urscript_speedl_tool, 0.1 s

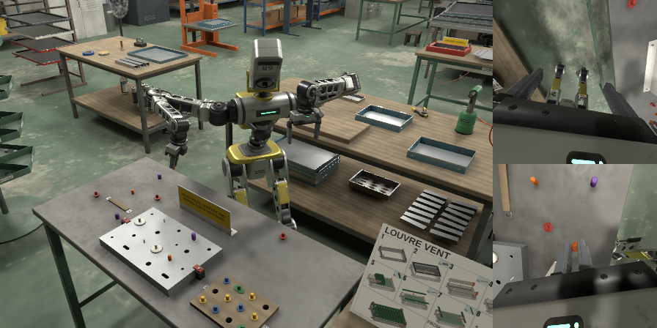R -323 903 1567, -24 97 9, 36 0 93, 12. L 232 739 1495, 0 100 0, -94 0 -33, 110. Base. Camera 1051, 0 50 87, 100 0 0

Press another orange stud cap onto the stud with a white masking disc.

speedl(in_tool([-0.052, -0.200, -0.085, 0.16, 0.02, -0.65]), a=5) # right
rq_move(255) # right
speedl(in_tool([0.000, 0.000, 0.000, 0.00, 0.00, 0.00]), a=5) # left
rq_move(0) # left
set_base([0.000, 0.000, 0.00])
